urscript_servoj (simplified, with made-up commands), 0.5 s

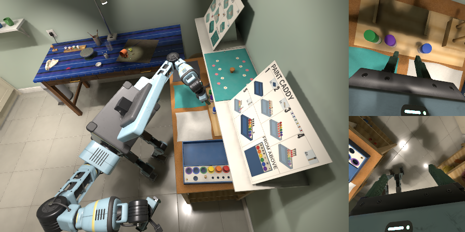R joints 8 131 37 105 126 -84 35, 469 -334 233, 0 0 -100, 0 -100 0, 110. L joints 112 96 -74 135 68 -85 72, 410 472 96, 36 26 -89, 54 -84 -3, 43. Torso joints 304. Base. Camera 672 -261 1127, -35 41 -84, 87 48 -12
right: servoj([0.1319, 2.2837, 0.6408, 1.8356, 2.1947, -1.4677, 0.6170])
right: rq_move(0)
left: servoj([1.9483, 1.6763, -1.2870, 2.3491, 1.1890, -1.4871, 1.2581])
left: rq_move(154)
set_torso([0.304])
set_base([0.000, 0.000, 0.0000])

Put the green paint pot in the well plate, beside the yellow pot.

right: servoj([0.1286, 2.2837, 0.6392, 1.8375, 2.1924, -1.4644, 0.6179])
left: servoj([1.9871, 1.8937, -1.3705, 2.2470, 1.2109, -1.3356, 1.0415])
set_torso([0.306])
set_base([0.000, 0.000, 0.0001])
